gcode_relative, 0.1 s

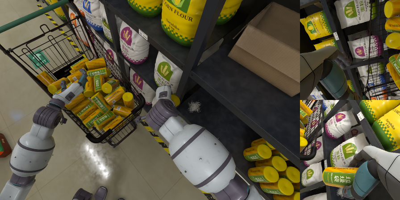R 689 -169 997, 26 -25 -93, 88 46 12, 51, tips 21 21 153, 30 93 154, 7 91 154. L 607 345 983, 67 70 -24, -74 64 -22, 96, tips 21 1 153, 30 -116 155, 6 -116 154. Base. Camera 348 -226 1675, 42 19 -89, 44 -90 2

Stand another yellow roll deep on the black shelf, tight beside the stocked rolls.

T1 G91 G1 X-5.3 Y-26.0 Z-10.0 A-1.4 B-0.2 C-0.2 S36.3
T2 G91 G1 X-0.2 Y11.4 Z-4.8 A-4.5 B-0.3 C3.5 S96.5
